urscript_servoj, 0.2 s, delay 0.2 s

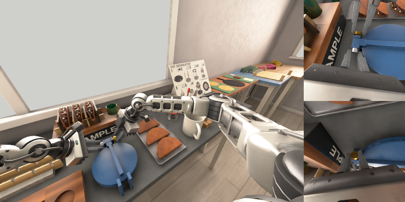R joints 70 45 -78 98 -95 58 132, 505 -109 45, 23 49 -84, -96 -3 -28, 24. L joints 91 28 -115 92 -72 19 -46, 506 -25 37, 24 -69 -68, -95 -2 -31, 20. Torso joints 405. Base. Head -32 30. Camera 115 -48 443, 73 -46 -50, -54 -84 0
servoj([1.2256, 0.7939, -1.3592, 1.7026, -1.6575, 1.0168, 2.3075]) # right
rq_move(200) # right
servoj([1.5946, 0.4860, -2.0062, 1.5985, -1.2584, 0.3403, -0.8102]) # left
rq_move(208) # left
set_torso([0.405])
set_base([0.000, 0.000, 0.0000])
set_head([-0.5661, 0.5247])

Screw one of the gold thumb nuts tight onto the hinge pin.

servoj([1.2968, 0.5674, -1.3522, 1.2372, -1.3101, 1.4171, 2.1826]) # right
rq_move(222) # right
servoj([1.5992, 0.4850, -2.0091, 1.5998, -1.2712, 0.3268, -0.8084]) # left
rq_move(222) # left
set_base([0.000, 0.000, -0.0002])
set_head([-0.5647, 0.5249])
